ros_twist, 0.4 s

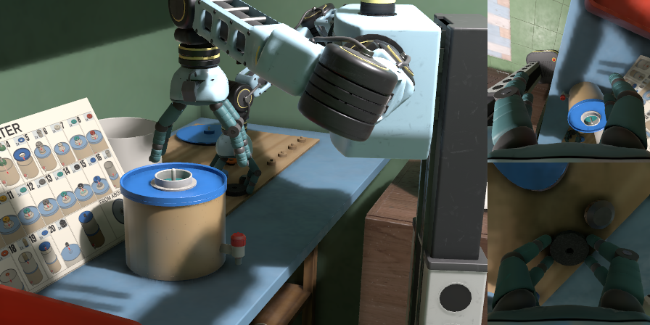R 332 -320 22, 0 0 -100, -97 -26 0, 49, tips 19 -32 131, 19 33 131, -19 33 131, -19 -33 131. L 329 284 297, 0 0 -100, 100 -5 0, 112, tips 18 66 131, 19 -66 131, -19 -66 131, -19 66 131. Base. Camera 182 1366 640, 7 -95 -31, -100 -8 1

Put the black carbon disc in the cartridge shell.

right_twist: {linear: {x: -0.001, y: 0.002, z: 0.000}, angular: {x: 0.00, y: 0.00, z: 0.00}}
right_gripper: {position: 0.029}
right_thumb: {thumb_x: -0.001, thumb_y: 0.010, thumb_z: -0.001}
right_index: {index_x: 0.000, index_y: -0.009, index_z: 0.000}
right_middle: {middle_x: 0.000, middle_y: -0.014, middle_z: -0.001}
right_ring: {ring_x: 0.000, ring_y: 0.014, ring_z: -0.001}
left_twist: {linear: {x: 0.000, y: 0.000, z: 0.000}, angular: {x: 0.00, y: 0.00, z: 0.00}}
left_gripper: {position: 0.112}
left_thumb: {thumb_x: 0.000, thumb_y: 0.000, thumb_z: 0.000}
left_index: {index_x: 0.000, index_y: 0.000, index_z: 0.000}
left_middle: {middle_x: 0.000, middle_y: 0.000, middle_z: 0.000}
left_ring: {ring_x: 0.000, ring_y: 0.000, ring_z: 0.000}
cmd_vel: {linear: {x: 0.000, y: 0.000}, angular: {z: 0.000}}
